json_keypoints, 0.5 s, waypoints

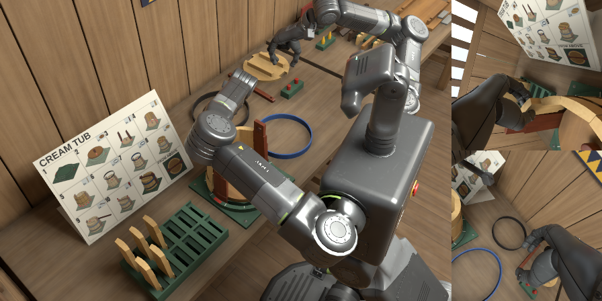R 401 -331 302, 0 0 -100, 99 16 0, 40, tips 15 20 124, 24 74 126, 6 74 125, -10 40 66, -22 39 59. L 448 25 188, -27 32 -91, -65 -75 -6, 10, tips 16 -35 124, 23 -60 125, 6 -59 124, -10 -43 56, -22 -42 51. Base. Camera -66 707 1146, 38 -55 -74, -85 -53 -4
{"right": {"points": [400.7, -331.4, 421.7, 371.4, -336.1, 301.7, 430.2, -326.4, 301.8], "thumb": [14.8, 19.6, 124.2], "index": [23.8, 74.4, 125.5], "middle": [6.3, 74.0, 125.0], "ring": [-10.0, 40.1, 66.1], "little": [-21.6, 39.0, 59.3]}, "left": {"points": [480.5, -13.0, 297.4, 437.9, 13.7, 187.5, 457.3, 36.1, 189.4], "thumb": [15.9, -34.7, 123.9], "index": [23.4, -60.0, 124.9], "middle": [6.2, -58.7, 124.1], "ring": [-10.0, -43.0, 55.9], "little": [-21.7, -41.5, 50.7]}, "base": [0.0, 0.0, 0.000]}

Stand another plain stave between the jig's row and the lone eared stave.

{"right": {"points": [400.0, -330.3, 422.2, 370.9, -335.2, 302.1, 429.7, -325.4, 302.3], "thumb": [14.8, 19.0, 124.2], "ring": [-10.1, 40.0, 66.2], "little": [-21.1, 39.0, 59.0]}, "left": {"points": [478.6, -12.9, 286.6, 440.1, 17.8, 176.7, 453.2, 32.8, 178.1], "thumb": [17.0, -49.2, 119.0], "index": [22.4, -52.5, 122.9], "middle": [5.3, -50.8, 121.2], "ring": [-10.2, -43.3, 55.8], "little": [-21.2, -41.0, 51.4]}, "base": [-0.2, -0.1, 0.000]}
